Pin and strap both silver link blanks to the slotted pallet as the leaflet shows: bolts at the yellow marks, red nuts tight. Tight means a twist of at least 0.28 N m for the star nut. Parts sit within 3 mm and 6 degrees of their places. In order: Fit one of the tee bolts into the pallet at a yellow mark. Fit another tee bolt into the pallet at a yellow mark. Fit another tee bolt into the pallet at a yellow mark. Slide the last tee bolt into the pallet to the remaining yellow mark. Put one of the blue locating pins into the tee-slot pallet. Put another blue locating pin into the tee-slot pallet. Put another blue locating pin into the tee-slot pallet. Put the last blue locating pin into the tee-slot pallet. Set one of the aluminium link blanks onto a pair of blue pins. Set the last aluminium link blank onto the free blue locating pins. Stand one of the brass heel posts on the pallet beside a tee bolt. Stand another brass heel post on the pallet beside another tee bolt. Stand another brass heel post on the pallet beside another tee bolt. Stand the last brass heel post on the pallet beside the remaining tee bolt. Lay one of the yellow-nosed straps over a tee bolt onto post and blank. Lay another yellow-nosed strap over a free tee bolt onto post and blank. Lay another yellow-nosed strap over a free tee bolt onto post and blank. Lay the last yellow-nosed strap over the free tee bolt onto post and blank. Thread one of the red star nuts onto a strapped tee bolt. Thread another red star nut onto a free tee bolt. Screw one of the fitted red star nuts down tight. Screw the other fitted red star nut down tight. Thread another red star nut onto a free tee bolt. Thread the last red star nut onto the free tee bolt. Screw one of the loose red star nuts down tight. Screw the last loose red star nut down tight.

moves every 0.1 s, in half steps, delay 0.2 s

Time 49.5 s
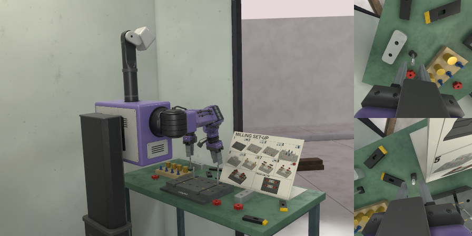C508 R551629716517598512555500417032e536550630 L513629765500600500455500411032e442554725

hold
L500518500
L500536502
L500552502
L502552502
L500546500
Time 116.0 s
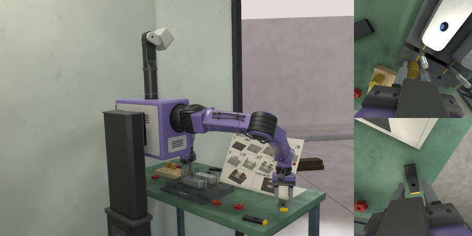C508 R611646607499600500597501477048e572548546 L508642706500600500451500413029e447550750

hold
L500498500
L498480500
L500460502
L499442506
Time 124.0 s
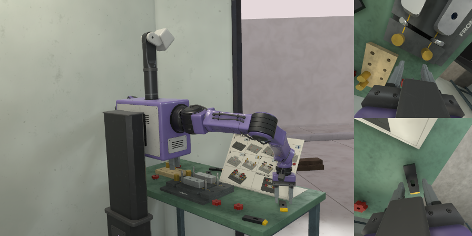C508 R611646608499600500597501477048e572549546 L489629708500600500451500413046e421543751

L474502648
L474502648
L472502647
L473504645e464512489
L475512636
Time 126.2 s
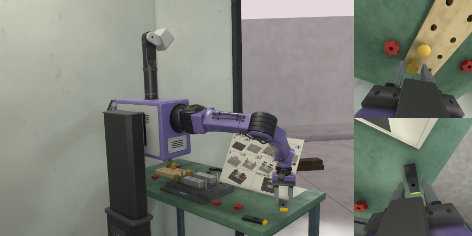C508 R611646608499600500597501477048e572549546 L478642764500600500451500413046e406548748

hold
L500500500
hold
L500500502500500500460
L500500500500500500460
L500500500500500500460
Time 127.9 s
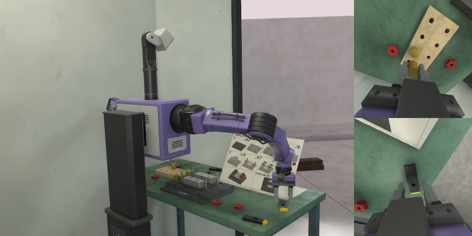C508 R611646608499600500597501477048e572549546 L485624753500600500451500413029e407543748

L581474384
L581478382
L581478382e614472503
L581478382e620474494
L581480382e621478486
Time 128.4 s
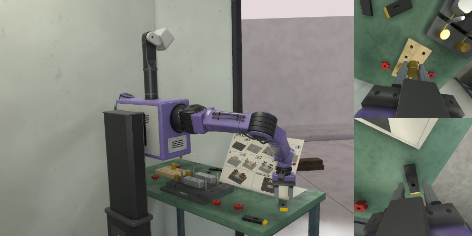C508 R611646608499600500597501477048e572549546 L502618730500600500451500413029e427536751

L583480382e628476475
L583480382e628478465
L583480382e625480456
L581482382e621486447
L583484382e619490438
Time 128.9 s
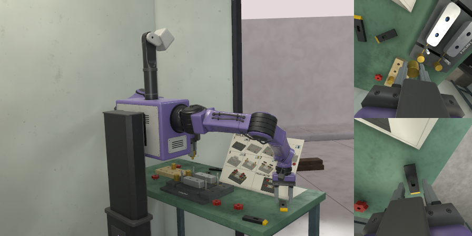C508 R611646608499600500597501477048e572549546 L518614707499600500451500413029e453532746

L583492382e614498431
L583498382e612502421
L583510382e605510415
L581520384e600524410
L577542391e590540410
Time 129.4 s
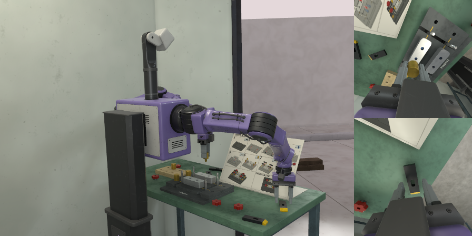C508 R611646608499600500597501477048e572549546 L535612683499600500451500413029e477531732

L571564400e579552410
L557584420e565564419
L542594443e548570436
L525590466
L513576484
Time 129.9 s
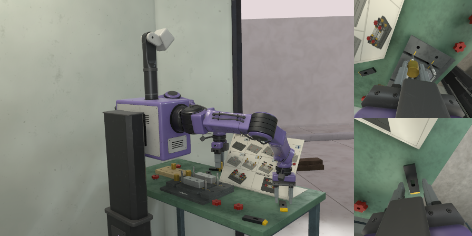C508 R611646607499600500597501477048e572549546 L550623663499600500451500413029e493541715

L505554495
L502530500
hold
hold
hold
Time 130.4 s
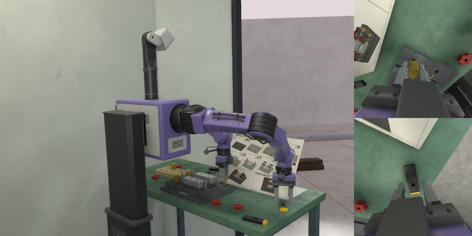C508 R611646608499600500597501477048e572549546 L552636660500600500451500413029e495548711

L500504500
L498508498
L498514498
L498514498
L500516500
L500516500
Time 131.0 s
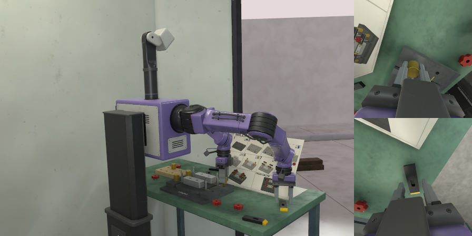C508 R611646608499600500597501477048e572549546 L552638659500600500451500413029e495549711

L500514502
hold
hold
hold
hold
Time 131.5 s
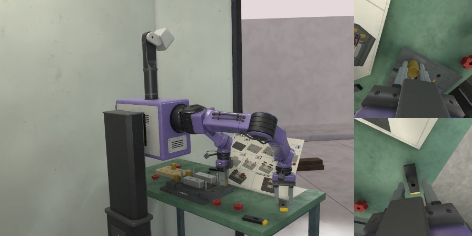C508 R611646607499600500597501477048e572549546 L552641659500600500451500413029e495550710

L500504500
L500510500e500510498
L500512500e500514498
L500510500500500500517
hold
hold
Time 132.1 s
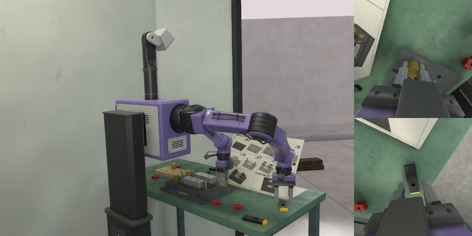C508 R611646607499600500597501477048e572549546 L552641659500600500451500413029e495551710

hold
L498496500
L498478500
L498456502
L496432507
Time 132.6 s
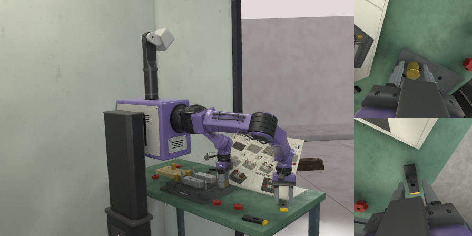C508 R611646607499600500597501477048e572549546 L552643659500600500451500413046e495552710

L488420520e483448533
L468424549e466444558
L446434577e447448581
L430456604e430456596
L422474615e417466599
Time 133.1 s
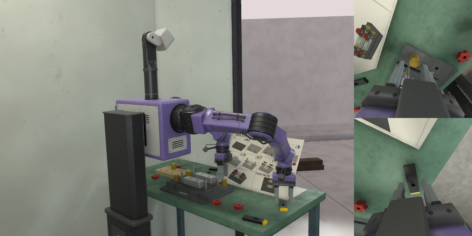C508 R611646607499600500597501477048e572549546 L549629663500600500451500413046e491541718

L419490620e407478597
L417498620e403486588
L416502622e395494583
L416504622e389496575
L416504622e385496566
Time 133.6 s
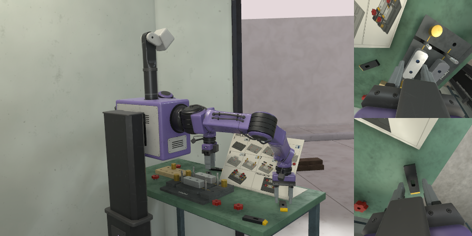C508 R611646608499600500597501477048e572549546 L534625686501600500451500413046e472536737

L414504621e383498556
L416502622e376502548
L416502622e369506541
L416504622e369512531
L414504621e369512520
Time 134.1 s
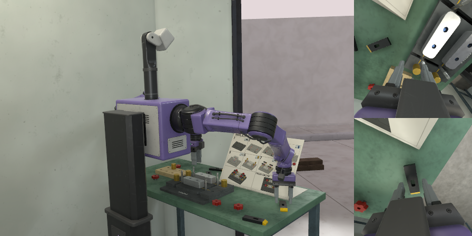C508 R611646608499600500597501477048e572549546 L517625710501600500451500413046e447536749

L414504621e378514510
L416504622e379516502
L416508622e385520495
L419516618
L426532605
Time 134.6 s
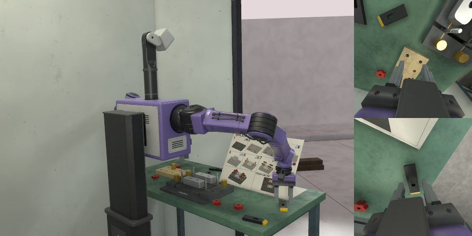C508 R611646608499600500597501477048e572549546 L500625734500600500451500413046e422539751

L439546588
L459554559
L479550533
L491534513
L497520504
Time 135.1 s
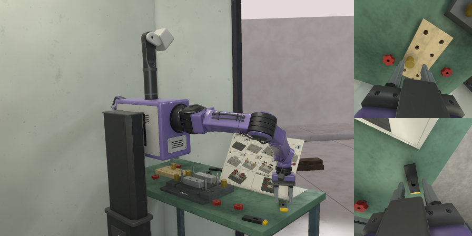C508 R611646608499600500597501477048e572549546 L487633753500600500451500413046e411543749

hold
hold
hold
L500520502
L500538502
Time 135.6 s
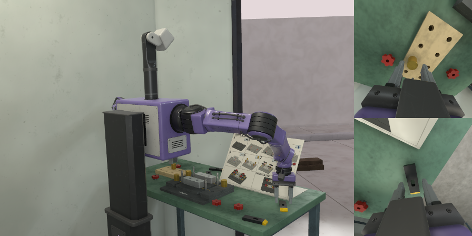C508 R611646608499600500597501477048e572549546 L487636754500600500451500413046e412544750

L498548502
L500542502
L500528502e507514504
L500516502
L500506500
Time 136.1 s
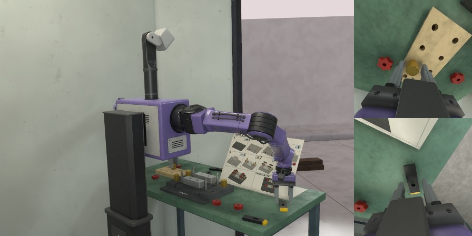C508 R611646608499600500597501477048e572549546 L487644754500600500451500413046e415546750

hold
hold
L500500500500500500460
L500500500500500500460
L500500500500500500462
hold
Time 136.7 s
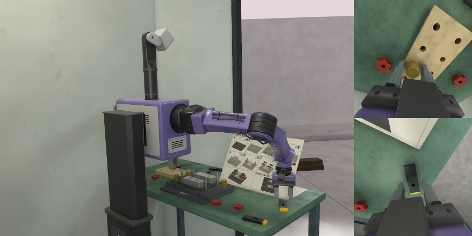C508 R611646608499600500597501477048e572549546 L487645754500600500451500413029e415547750

L500496500
L500476500
L501452496
L505418487
L512396472
L523390446
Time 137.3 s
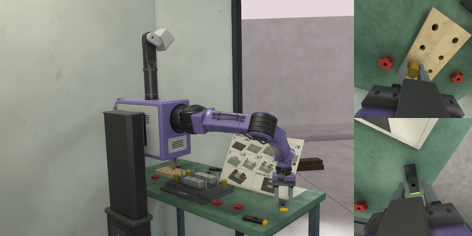C508 R611646608499600500597501477048e572549546 L487639754500600500451500413029e412545750

L535398419e512468500
L546418395e536466505
L553436380e560468508
L557452371e580462508
L558464365e599462504
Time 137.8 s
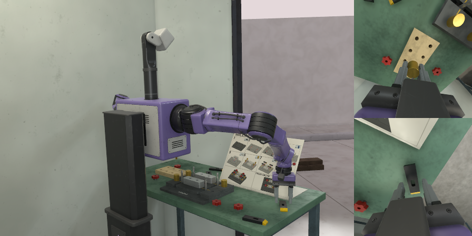C508 R611646608499600500597501477048e572549546 L494620738500600500451500413029e415538750

L558474363e608464499
L558482363e618464491
L558486363e628472481
L559488361e632472472
L559488361e635474458
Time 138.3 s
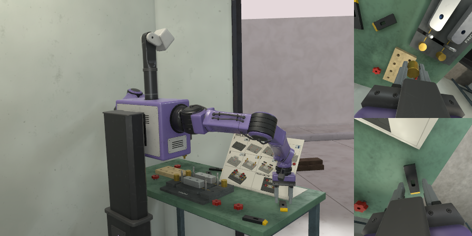C508 R611646608499600500597501477048e572549546 L507614709499600501451500413029e437531750

L559488361e633478447
L561488361e629482438
L561490359e625488429
L561496361e621494418
L559504361e614500411
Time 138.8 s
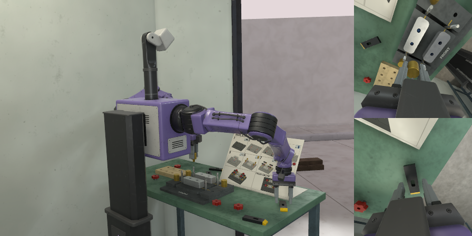C508 R611646608499600500597501477048e572549546 L518612684499600501451500413029e464526739

L558516363e609514404
L558530365e602526398
L556550375e592542398
L550570386e579556404
L538590414e561566421
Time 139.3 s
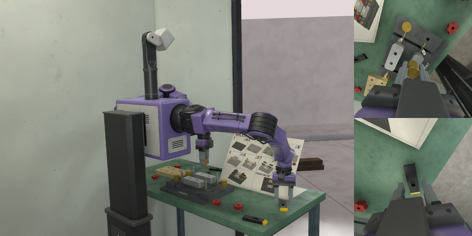C508 R611646607499600500597501477048e572549546 L530616657499600501451500413029e487529720

L526598440e546570436
L515588466e529558457
L507568483e515544477
L503542495e506526491
L500522498500500498500e503518496
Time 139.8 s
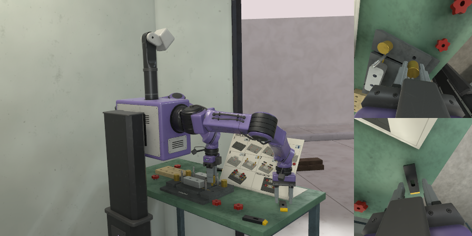C508 R611646608499600500597501477048e572549546 L536634644499600500451500413029e496541708

Le500504500
hold
hold
hold
hold
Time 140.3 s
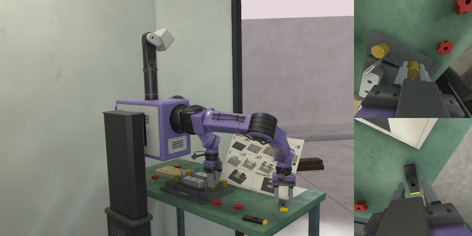C508 R611646607499600500597501477048e572549546 L536637644500600500451500413029e497543707

L500500500
L498502500
L498506500
L498510500
L498516500
L498518500
hold
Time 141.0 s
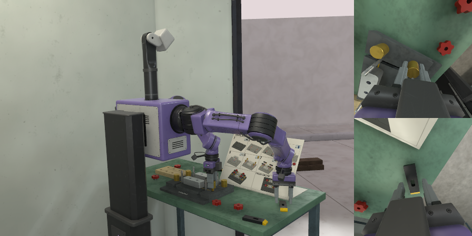C508 R611646607499600500597501477048e572549546 L536638644500600500451500413029e497543707

hold
hold
hold
R498512500
R498522498 L500500500
R498530498 L500506500
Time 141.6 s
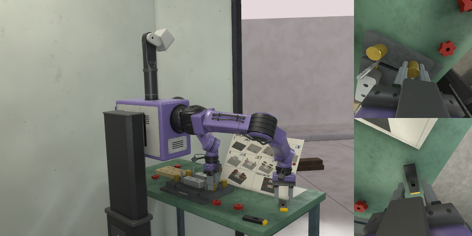C508 R611646608499600500597501477048e572549546 L536640644500600500451500413029e497544706

R498526498 L500512500
R498518500 L500512502
L500508502
hold
hold
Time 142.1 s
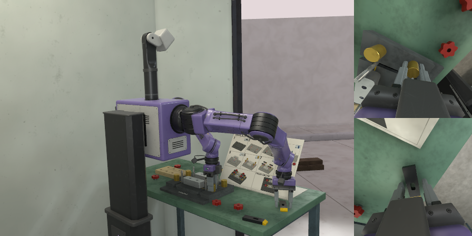C508 R611651607499600500597501477048e574549548 L536642644500600500451500413029e497545706

hold
R500500500500500500460 L500502500500500500517
R500500500500500500460
R500500500500500500461
hold
R500496502 L498496500
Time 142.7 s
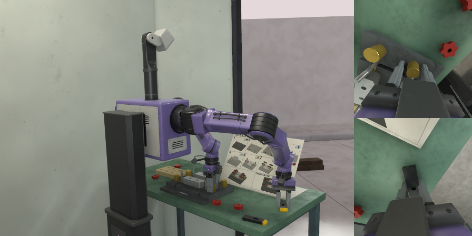C508 R610651607499600500597501477030e574550548 L536642644500600500451500413046e497546706

R495476505 L500480500
R487452514500498500500 L500458502e496476507
R464430536500492498500 L499436504e493466513
R441422558500486498500 L498424510500504500500e487458522
R419430577500478500500 L498420538500510500500e478458540
R408444590500474500500 L502422570500520500500e463460564
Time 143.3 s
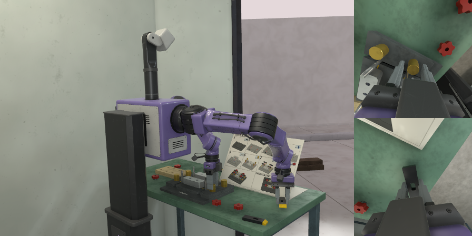C508 R608644610500600500598500479030e572549545 L536636644500600500451500413046e496541708

R403458597500470500500 L506442603500530500500e450478584
R400466600500470500500 L508466624500538502500
R399468598500468500500e541480570 L505492636500542502500
R399470598500468502500e543480582 L504508640500544502500
R397472595500468502500 L505516638500544500500
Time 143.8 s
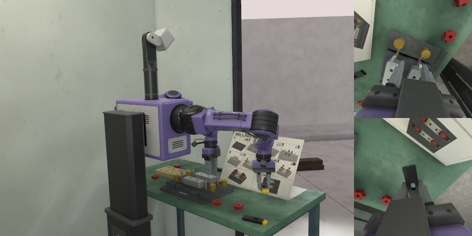C508 R589634628501600500600499498030e577545554 L537623660500600500437500423046e487536723

R399472598502468502500 L505520638502546500500
R399470598502468500500 L505522638502546500500e437532561
R399470598502470500500 L505524638502546500500e438538555
R399470598502470500500e520476622 L505524638500544500500
R399470598500470500500e510478631 L505524638500544500500
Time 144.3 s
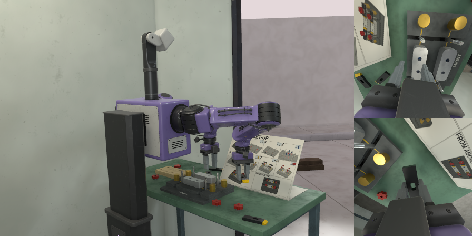C508 R569629647500600500598500520030e585540575 L537627688500600500416500446046e474543737

R399472598500468500500e502486629 L507526638500544500500
R399470598500468500500 L507526636500544500500
R399470598502468502500 L506532634502544498500
R399470598502468502500e473484625 L505540627500544498500
R399470598502468502500e463492623 L504550611502538498500
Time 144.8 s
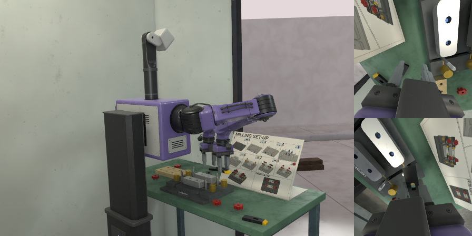C508 R548623667501600499591500541030e584535602 L539632716499600499403499475046e463550743

R401472598502468500500e455500620 L503560586500532500500
R401478598502470500500e445502619 L503560556502520500500
R401486596502472500500e440510612 L503552527
R411506586502474500500 L502534509502504498500
R424524572502480500500
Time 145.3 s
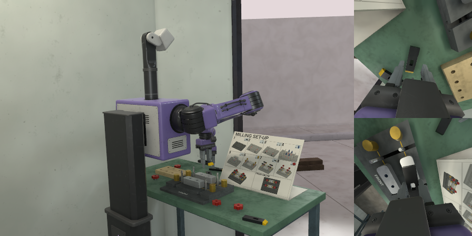C508 R528618686500600499580500560030e575535627 L539642736499600500400499497046e462558743

R452540547502486500500
R474542527
R494532511
R501518504
R502506500
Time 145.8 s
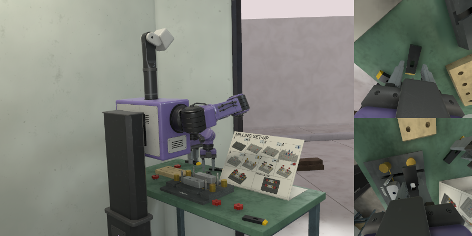C508 R515624698500600499573500569030e567540639 L539646736500600500400500499046e462559743

hold
hold
R502504500
R504508503
R504512503e500516502
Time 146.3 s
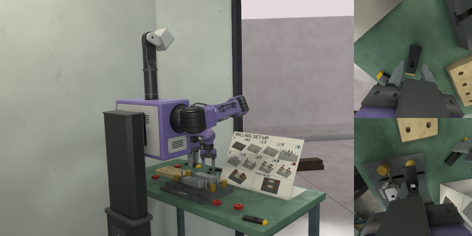C508 R515625698500600500573500569030e567540639 L539646736500600501400500498046e462559743

R502514502
R500516500
R500516500
hold
hold
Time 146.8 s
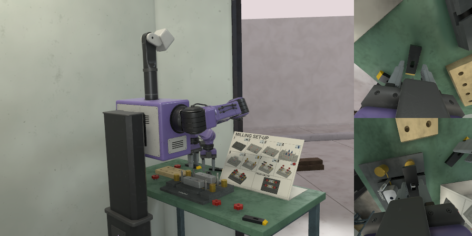C508 R516628698500600500573500569030e567543639 L539646736500600501400500499046e462559743

R500500498
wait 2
R500498500
R500502500 L500502500
R500518500 L500514498
R500534500 L502526498
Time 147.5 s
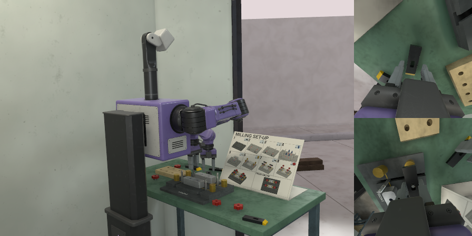C508 R516630698500600500573500569030e567544639 L539646736500600501400500498046e462559743

R500534500 L500532498500502500500
R500524500500500500518 L500528500
L500518500
L500510500
hold
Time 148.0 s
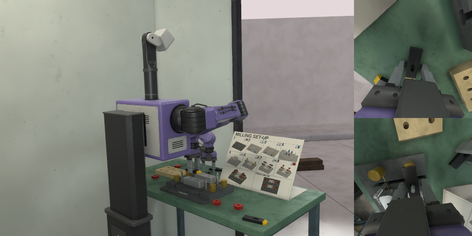C508 R516635698500600500573500569048e566546640 L540651736500600500400500499046e463561742

hold
L500500500
L500500500500500500460
L500500500500500500460
L500500500500500500462
hold
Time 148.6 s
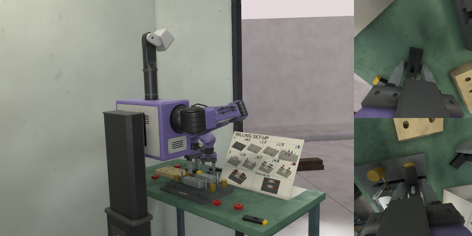C508 R516635698500600500573500569048e566546640 L540651736500600501400500499029e463562742

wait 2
R500488500
R502466498e508488491
R519448486 L499486496500498500500
R550446463500498500500 L498464489500496500500
R580456439e559468418 L497440467500490500500e487468512
R602474421500496500500e568478397 L493424435500482500500
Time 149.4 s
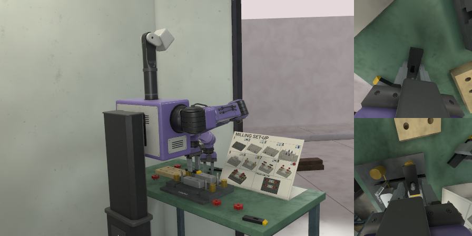C508 R517630698500600500573500569048e569543637 L539651736500600500400500499029e463561742

R612488412500496500500e566490385 L487424403500476500500
R616496409500494500500e560496375 L483432382500470500500
R616500409498494502500e551500371 L481444372498468502500
R616500409498494500500e542502366 L480452367498466502500
R613502407498494500500e529502367 L480456365498466502500
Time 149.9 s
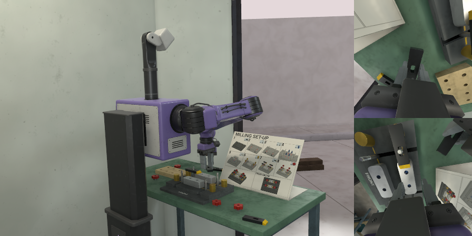C508 R538625682500600501571499571048e582540614 L538637721501600501401501485029e463552744

R608504401500494500500e520506361 L481458363500466500500
R601506394498494500500e510510361 L481458363500466500500
R592508386498494500500e499516355 L481458363500466500500
R582512378498494500500 L480458365498466502500
R571516372498492500500 L480458365498466502500
